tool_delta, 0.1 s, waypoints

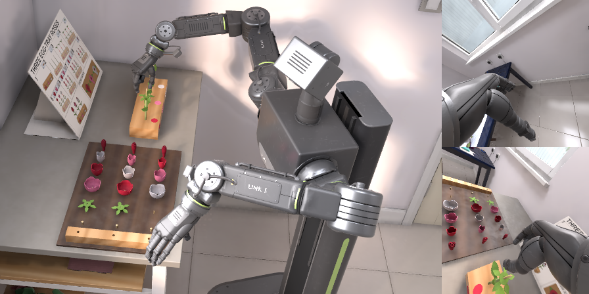R -139 1194 1667, 5 99 -11, -79 -3 -61, 21, tips 13 16 104, 13 63 105, 5 36 62, -8 34 55, -18 33 49. L -12 1049 878, 0 100 0, 80 0 60, 81, tips 13 10 103, 18 -89 104, 3 -90 105, -11 -90 102, -24 -88 86. Base. Camera 1402, 6 65 76, 100 -10 0

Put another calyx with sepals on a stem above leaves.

R534531513499501504501t500500500i500500500m500500500r500500500l500500500 L500500500500500500500 B500500500
